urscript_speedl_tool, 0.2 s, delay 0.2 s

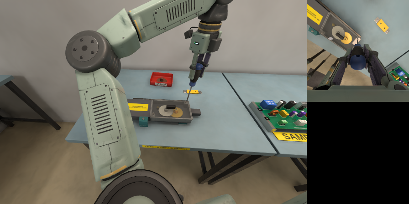R 171 240 406, 0 100 0, 81 0 58, 31. Base. Head -17 45. Camera 458, 0 71 71, 100 0 0

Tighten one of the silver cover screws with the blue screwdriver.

speedl(in_tool([0.000, -0.001, 0.014, 0.00, 0.00, -0.16]), a=5)
rq_move(254)
set_base([0.000, 0.000, 0.00])
set_head([0.00, 0.00])
